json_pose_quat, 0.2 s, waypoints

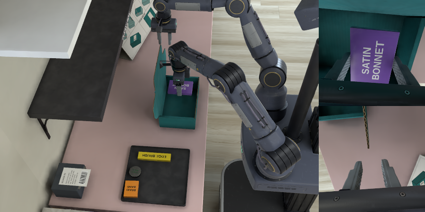R 544 -363 217, 1 1 -100, 100 -2 1, 34. L 461 -192 97, 0 0 -100, -3 -100 0, 74. Base. Camera 328 942 1412, 13 -61 -78, -99 -12 -7
{"right": {"position": [0.544, -0.363, 0.217], "rotation": [0.001, 0.715, 0.700, 0.008], "gripper": 0.034}, "left": {"position": [0.461, -0.192, 0.097], "rotation": [0.001, -1.000, 0.016, 0.000], "gripper": 0.074}, "base": [0.000, 0.000, 0.000]}

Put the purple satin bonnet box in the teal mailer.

{"right": {"position": [0.544, -0.362, 0.217], "rotation": [0.000, 0.716, 0.698, 0.010]}, "left": {"position": [0.465, -0.193, 0.034], "rotation": [0.002, -1.000, 0.016, 0.001], "gripper": 0.072}}
